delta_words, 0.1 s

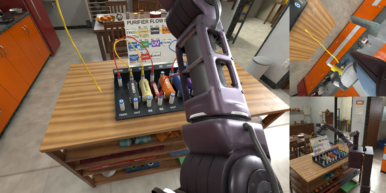R -209 63 541, -47 35 81, -60 54 -59, 3, tips 16 28 90, 15 48 91, 5 38 53, -9 36 47, -19 35 42. Base. Head -41 46. Camera 609, 0 72 70, 100 0 0

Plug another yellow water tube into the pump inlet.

R left 1 down 1 away 9 cw 1 close 3t503519490i505482487m500499501r500500500l500500500 B500500500 E500500
